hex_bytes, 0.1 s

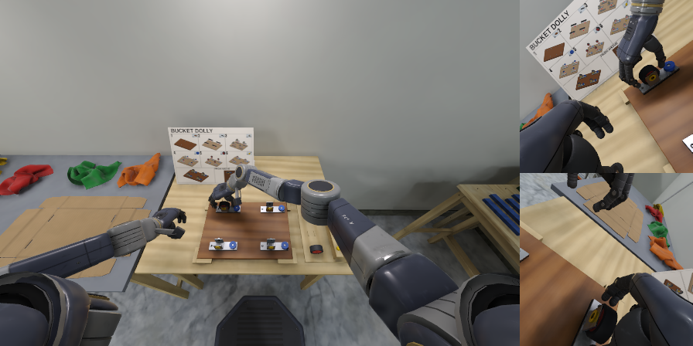R -164 695 412, 0 100 0, -100 0 1, 63, tips 15 8 124, 24 85 125, 7 86 125, -10 40 62, -21 39 57. L -299 620 270, 1 100 0, 0 0 -100, 42, tips 15 -18 124, 24 -75 125, 6 -76 125, -10 -40 66, -21 -40 59. Base. Head 0 49. Camera 757, 0 75 66, 100 0 0

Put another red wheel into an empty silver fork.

7FF7F87958008008005918008008008008008008008008008008008008008008008008008008008008008F5800800800800800800800800800800800800800800800800800800800800
